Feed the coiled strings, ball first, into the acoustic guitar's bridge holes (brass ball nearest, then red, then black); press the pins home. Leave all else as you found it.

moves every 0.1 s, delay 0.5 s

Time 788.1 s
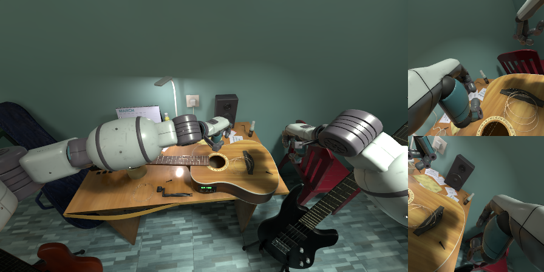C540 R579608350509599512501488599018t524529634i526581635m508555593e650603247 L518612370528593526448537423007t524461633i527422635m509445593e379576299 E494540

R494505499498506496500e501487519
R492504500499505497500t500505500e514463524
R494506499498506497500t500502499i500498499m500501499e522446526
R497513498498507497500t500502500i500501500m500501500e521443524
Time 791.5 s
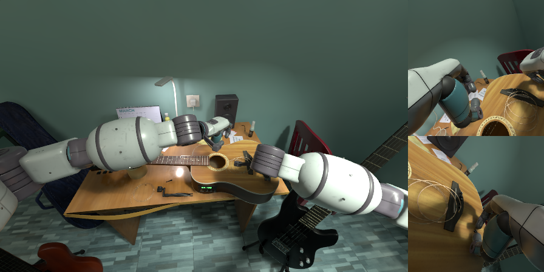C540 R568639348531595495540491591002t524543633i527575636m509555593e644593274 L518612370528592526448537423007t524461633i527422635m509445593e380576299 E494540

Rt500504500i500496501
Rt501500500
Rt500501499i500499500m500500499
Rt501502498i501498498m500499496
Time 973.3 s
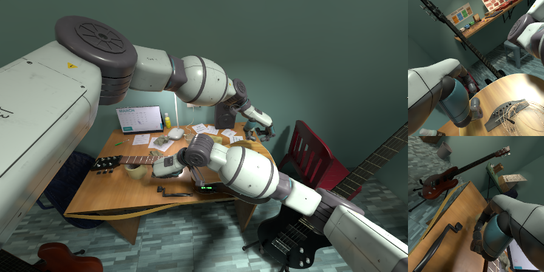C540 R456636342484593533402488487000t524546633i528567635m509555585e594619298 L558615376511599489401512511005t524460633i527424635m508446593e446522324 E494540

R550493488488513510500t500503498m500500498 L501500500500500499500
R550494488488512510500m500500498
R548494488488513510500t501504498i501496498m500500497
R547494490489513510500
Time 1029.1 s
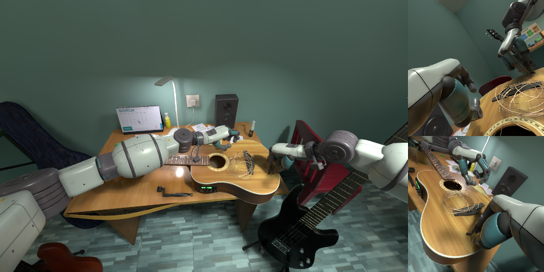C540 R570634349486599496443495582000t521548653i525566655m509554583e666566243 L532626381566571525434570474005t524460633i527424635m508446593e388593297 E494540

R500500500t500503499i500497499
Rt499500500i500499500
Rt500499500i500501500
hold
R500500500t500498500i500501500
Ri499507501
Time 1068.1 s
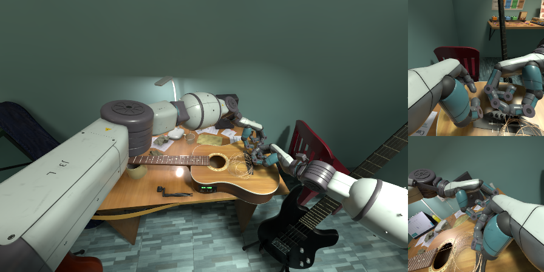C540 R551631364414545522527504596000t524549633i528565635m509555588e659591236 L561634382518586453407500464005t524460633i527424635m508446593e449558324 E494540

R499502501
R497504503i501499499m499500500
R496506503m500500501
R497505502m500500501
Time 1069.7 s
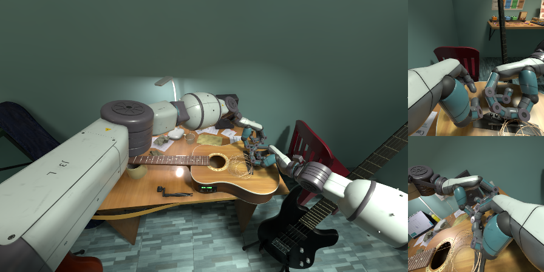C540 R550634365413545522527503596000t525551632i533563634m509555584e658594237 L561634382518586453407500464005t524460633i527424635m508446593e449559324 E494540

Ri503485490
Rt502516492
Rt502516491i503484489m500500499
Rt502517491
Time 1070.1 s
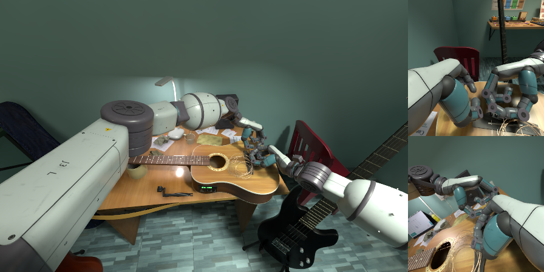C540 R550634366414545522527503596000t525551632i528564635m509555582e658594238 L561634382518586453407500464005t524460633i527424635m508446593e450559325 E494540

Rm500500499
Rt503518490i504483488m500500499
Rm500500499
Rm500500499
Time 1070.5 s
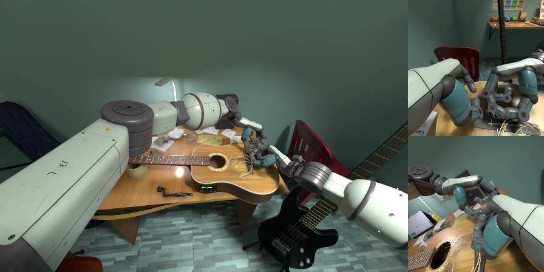C540 R550634366414545522527503596000t525551632i528564635m509556581e658594238 L561634382518586453407500464005t524460633i527424635m508446593e450559325 E494540

hold
hold
hold
R501509500
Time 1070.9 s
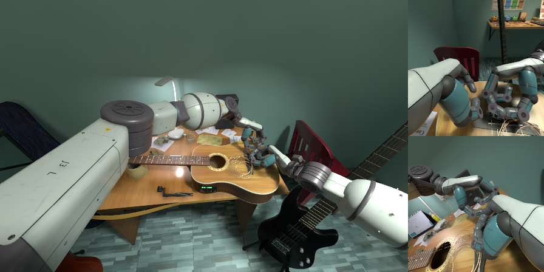C540 R550634366414545522527503596000t524551632i528564635m509556580e658594238 L561634382518586453407500464005t524460633i527424635m508446593e450559325 E494540

R501510500
R501511500
R501511501
R501511500
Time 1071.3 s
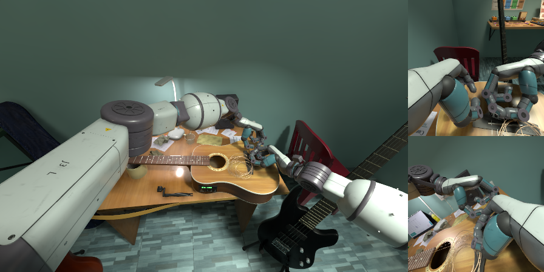C540 R550634366414545522527503596000t524551632i528564635m509556579e658594238 L561634382518586453407500464005t524460633i527424635m508446593e450559325 E494540

Ri504483489
hold
hold
hold
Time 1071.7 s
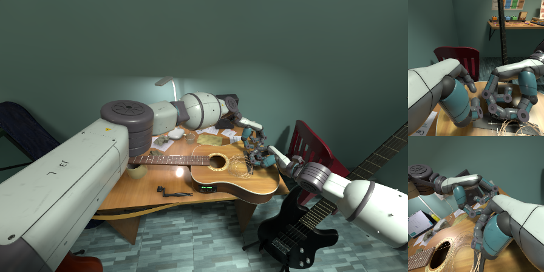C540 R550635366414545522527503596000t524551632i528564635m509556579e658594237 L561634382518586453407500464005t524460633i527424635m508446593e450559325 E494540

hold
hold
hold
hold
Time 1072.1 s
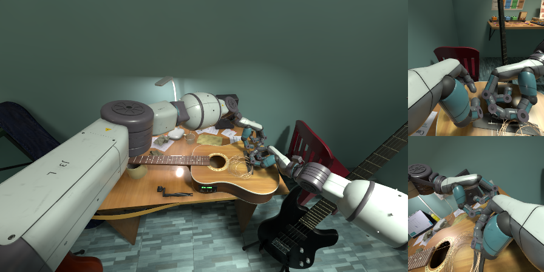C540 R550635366414545522527504596000t525551632i528564635m509556579e658594238 L561634382518586453407500464005t524460633i527424635m508446593e450559325 E494540

hold
hold
hold
R501511501
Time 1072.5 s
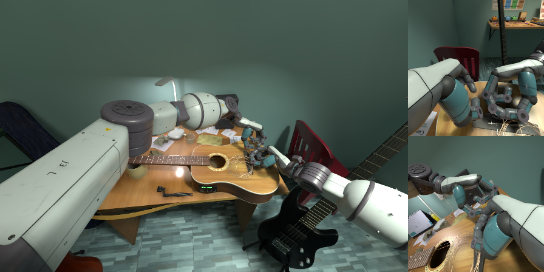C540 R550635366414545522527504596000t525551632i528564635m509556579e658594238 L561634382518586453407500464005t524460633i527424635m508446593e450559325 E494540

R501512501
hold
hold
hold
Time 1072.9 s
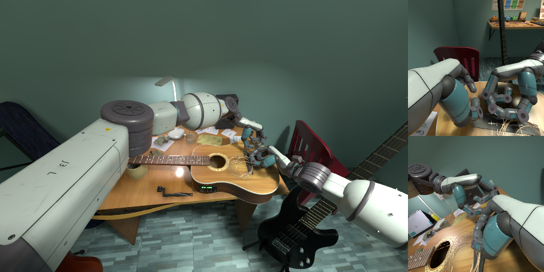C540 R550635366414545522527504596000t525551632i528564635m509556579e658594238 L561634382518586453407500464005t524460633i527424635m508446593e450559325 E494540

hold
hold
hold
hold
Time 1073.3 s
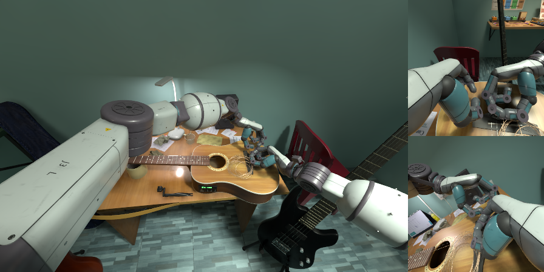C540 R550635366414545522527504596000t525551632i528564635m509556579e658594238 L561634382518586453407500464005t524460633i527424635m508446593e450559325 E494540

hold
R501507500
R500502500
R500498501
R501494500
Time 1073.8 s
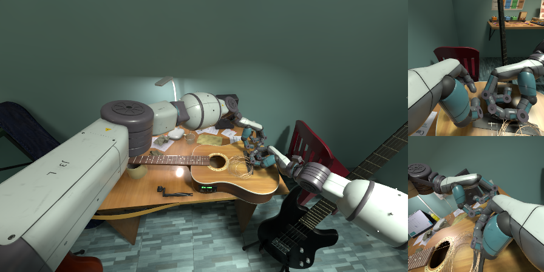C540 R550635366414545522527504596000t525551632i528564635m509556579e658594238 L561634382518586453407500464005t524460633i527424635m508446593e450559325 E494540

R506489498
R511485496t504516491i504484490m500500499
R515483496t503512494i502488493m500501498
R515484496i502489493m500501499
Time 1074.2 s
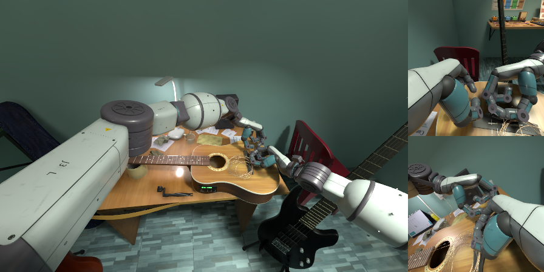C540 R550635365414546522527504596000t525551632i528564635m509556579e658594238 L561634382518586453407500464005t524460633i527424635m508446593e449559324 E494540

R510489497t504513493i503487492
Rt503513494i501488493m500500501
Rt503514493i501487492m500499501
Rt504514492i503487491m500499502
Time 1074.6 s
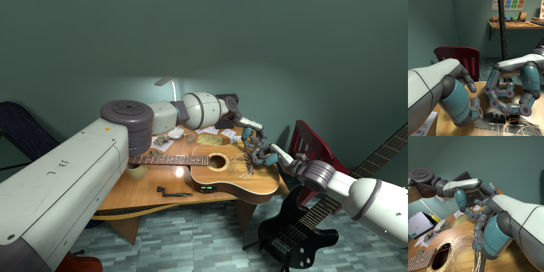C540 R552631364414545522527504596000t523551632i528564635m509556579e660590236 L561634382518586453407500464005t524460633i527424635m508446593e449558324 E494540

Rt503511494i502490493m500499500
Rt503507496i502493495m500501497
Rt502505497i501495497m500501497
Rt502502498i500498498m500501497
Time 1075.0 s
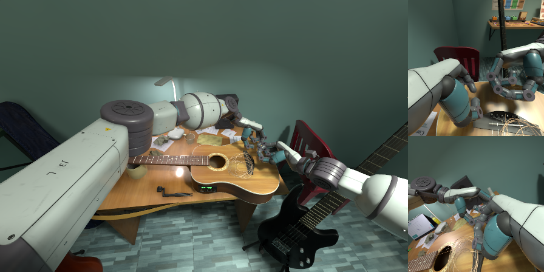C540 R556626363414545522527504596000t523551632i528564635m509557578e663583235 L561634382518586453407500464005t524460633i527424635m508446593e449558324 E494540

Rt501498500i499502500m500501498 L499500500501501500500
Rm500499502 L496499500506501497500
Rm500498506 L492497501511502493500
Rm500498507 L488495501514502491500
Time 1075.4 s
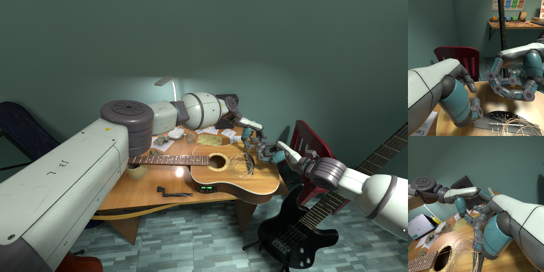C540 R556626363414545522527504596000t523551632i530564635m509556578e663583235 L561634382518586453407500464005t524460633i527424635m508446593e449558324 E494540

Rt501507496i501494496m500499506 L487495501514503490500
Rt502514492i502487491m500500503 L488495501515503490500
Rt503515491i503485490m500501498 L489497501514503491500
Rt502510495i502491495m500500496 L489496501514502491500
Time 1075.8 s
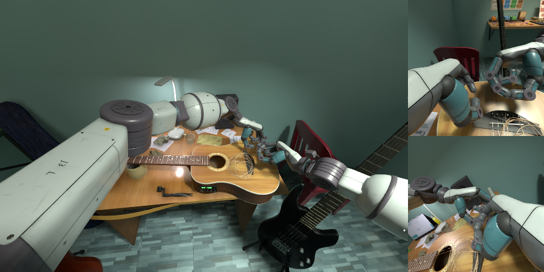C540 R556626363414545522527504596000t523549632i529566635m509557575e663583235 L560634382519588455406502465005t524460633i527424635m508446593e447558324 E494540

Rt502505497i502495497m500500496 L488497501514502491500
Rt501501499i501499499m500500497 L488496501515503490500
Rt500496501i496504502m500501497 L488497501514503490500
Ri498504502m500501500 L488498501514503490500
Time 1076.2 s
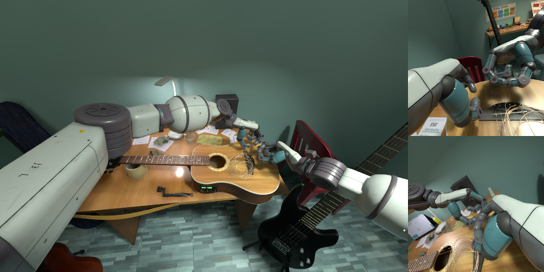C540 R556626363414545522527504596000t523551631i529565634m509555583e663583235 L556632383529592473407521471005t524460633i527424635m508446593e433560323 E494540

Rm500500503 L489498501513503491500
Rt501503499i501497499m500499506 L494499500509502494500
Rt502511495i502489494
Rt504518491i503483489m500500502
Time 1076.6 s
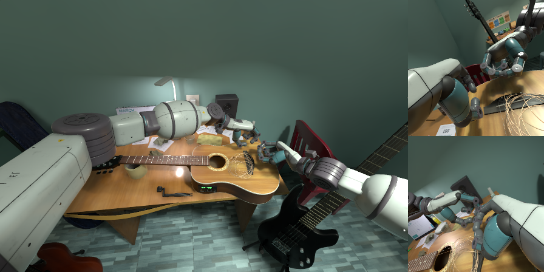C540 R556626363414545522527504596000t523551631i532564633m509555579e663583235 L552630385538592489409535478005t524460633i527424635m508446593e421566320 E494540

Rt503515492i501486491m500501497 L500501500
Rt502510495i500492495m500500496
R497503501t503505497i503495497m500500497
R492506502t501500499i500499500m500501497
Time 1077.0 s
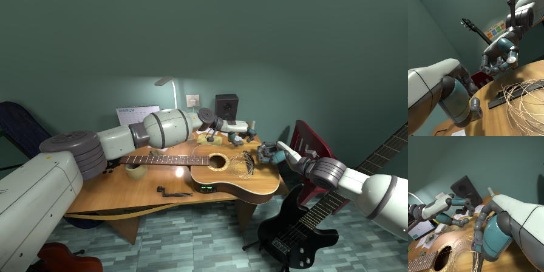C540 R556626363414545522527504596000t523548631i529567635m509555581e663583235 L548629386549587505414550491005t524460633i527424635m508446593e412576315 E494540

R488510502t500496501i495505502m500501497
R487511503t500496501m500500499
R489511502m500499503
R491508502t501503499i500497499m500499506
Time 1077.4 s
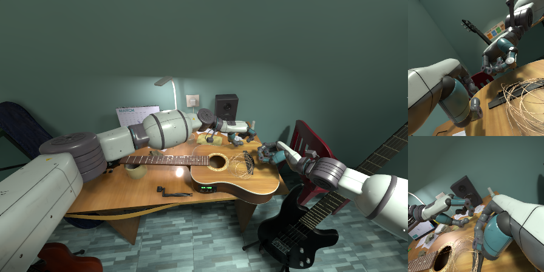C540 R556626363414545522527504596000t522551631i530564633m509556580e663583235 L548629386550587505414550491005t524460633i527424635m508446593e412576315 E494540

R495507501t503511495i502489494
R497506501t504518491i503483490m500500502
R499505500t503517491i501484490m500500498
hold
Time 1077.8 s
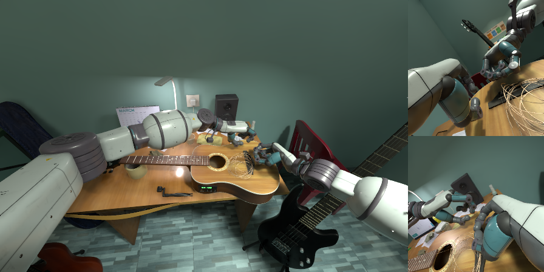C540 R552630364414545522527504596000t523549631i530567635m509556577e660589236 L548629386550587505414550491005t524460633i527424635m508446593e412576315 E494540

R500501500t505515493i503486492m500501497
Rt506517491i504484490m500501498
hold
Rm500500499
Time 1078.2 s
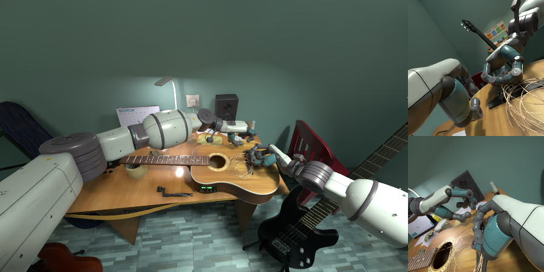C540 R549633365413545522527504596000t523551631i532563633m509555583e658594236 L548629386550587505414550491005t524460633i527424635m508446593e412576315 E494540

hold
R500501500t506518491i504483490
R500503500
R500504500i504483489
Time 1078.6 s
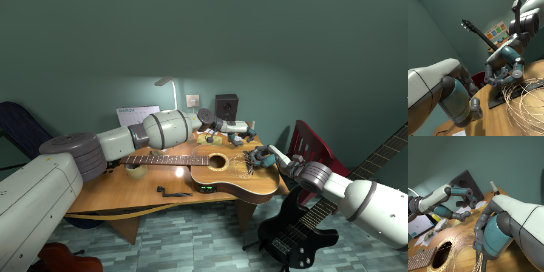C540 R549633365414545522527504596000t521551631i528563634m509556580e658594236 L548629386550587505414550491005t524460633i527424635m508446593e412576315 E494540

R500504500t506518490
R500504500
R499505501
R499506501
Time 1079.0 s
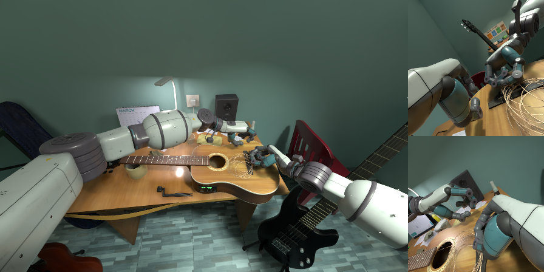C540 R549633365414545522527504596000t521551631i528563634m509556579e658595236 L548629386550587505414550491005t524460633i527424635m508446593e412576315 E494540

R499507501
R498508501
R498509501
hold
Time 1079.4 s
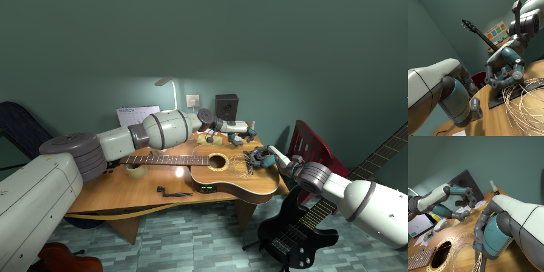C540 R549634365414545522527504596000t521552632i528563635m509556579e658595237 L548629386550587505414550491005t524460633i527424635m508446593e412576315 E494540

R498509501
hold
hold
hold
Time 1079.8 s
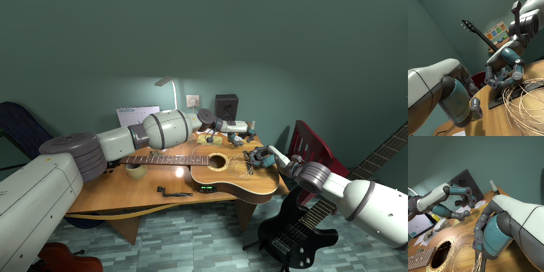C540 R549634365414545522527504596000t522551632i528563635m509556579e657595237 L548629386550587505414550491005t524460633i527424635m508446593e412577316 E494540

hold
hold
hold
hold
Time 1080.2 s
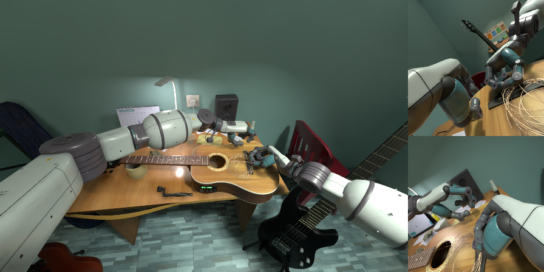C540 R549634365414545522527504596000t522551632i528563635m509556579e658595238 L548629386550587505414550491005t524460633i527424635m508446593e412577316 E494540

hold
hold
hold
hold
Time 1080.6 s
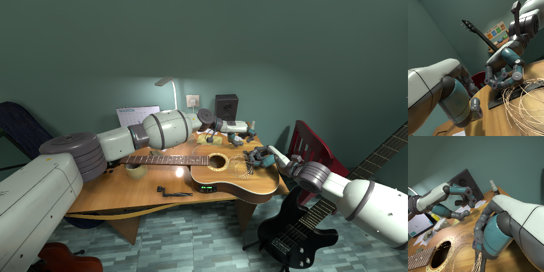C540 R549634365414546522527504596000t522551632i528563635m509556579e658595238 L548629386550587505414550491005t524460633i527424635m508446593e412577316 E494540

hold
hold
hold
hold
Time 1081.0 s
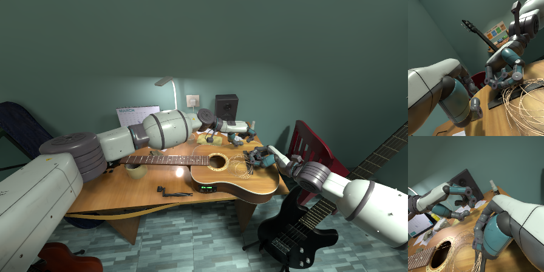C540 R549634365414546522527504596000t522551632i528563635m509556579e658595238 L548629386550587505414550491005t524460633i527424635m508446593e412577316 E494540

hold
hold
hold
hold
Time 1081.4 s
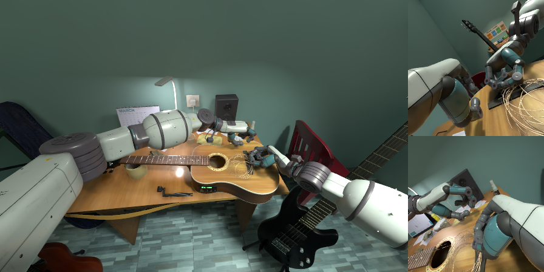C540 R549634365414546522527504596000t522551632i528563635m509556579e658595238 L548629386550587505414550491005t524460633i527424635m508446593e412577316 E494540

hold
hold
hold
hold
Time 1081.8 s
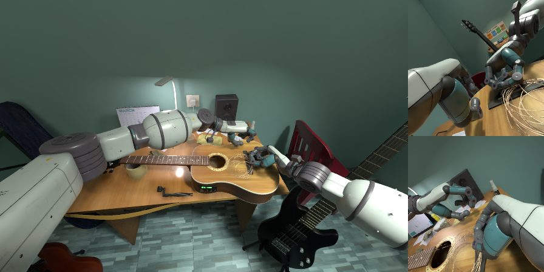C540 R549634365414546522527504596000t522551632i528563635m509556579e658595238 L548629386550587505414550491005t524460633i527424635m508446593e412577316 E494540

hold
hold
hold
hold
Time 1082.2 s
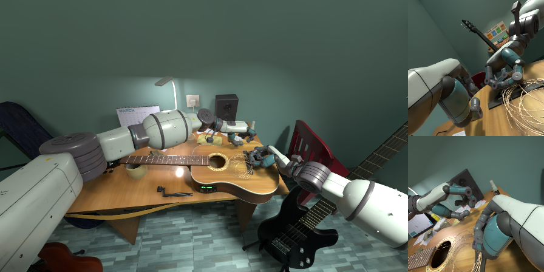C540 R549634365414546522527504596000t522551632i528563635m509556579e657595238 L548629386550587505414550491005t524460633i527424635m508446593e412577316 E494540

hold
hold
hold
hold
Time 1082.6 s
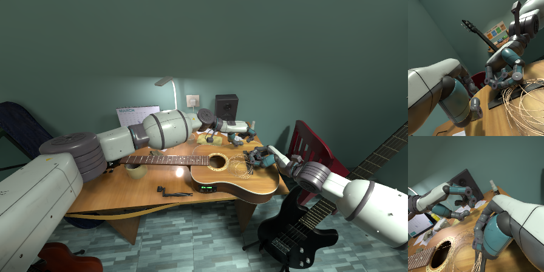C540 R549634365414546522527504596000t522551632i528563635m509556579e657595238 L548629386550587505414550491005t524460633i527424635m508446593e412577316 E494540

hold
hold
R498510501
R498511501
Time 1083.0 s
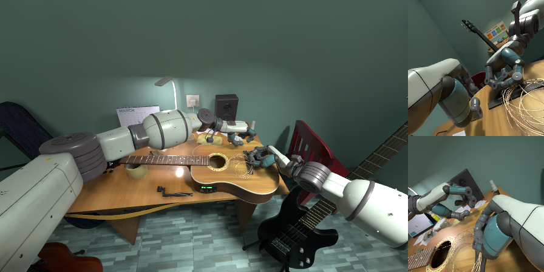C540 R549634365414546522527504596000t522551632i528563635m509556579e657595238 L548629386550587505414550491005t524460633i527424635m508446593e412577316 E494540

R498512501
hold
R498512501
hold
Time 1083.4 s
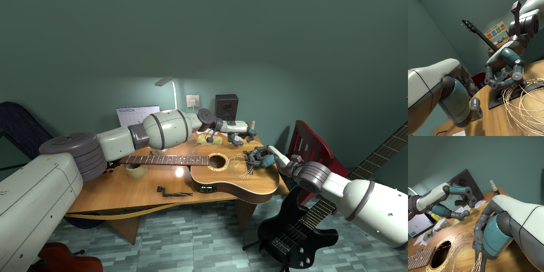C540 R549634365414546522527504596000t522551632i528563635m509556579e657595238 L548629386550587505414550491005t524460633i527424635m508446593e412577316 E494540

hold
hold
hold
hold
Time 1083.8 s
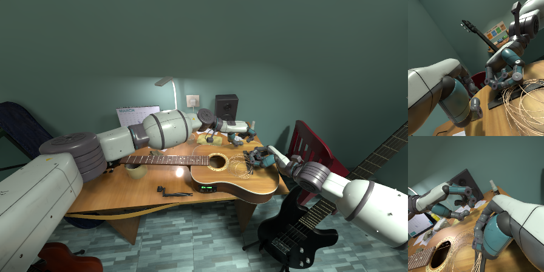C540 R549635366414546522527504596000t522551632i528563635m509556579e657595238 L548628386550587505414550491005t524460633i527424635m508446593e412577316 E494540

R497513501
R497514500
R497515500
R497515501
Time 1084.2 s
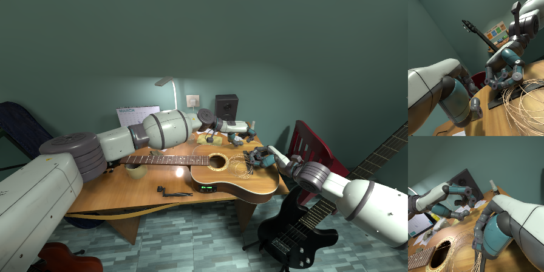C540 R549635366414546522527504596000t523551632i528563635m509556579e658595238 L548629386550587505414550491005t524460633i527424635m508446593e412577316 E494540

hold
hold
hold
hold
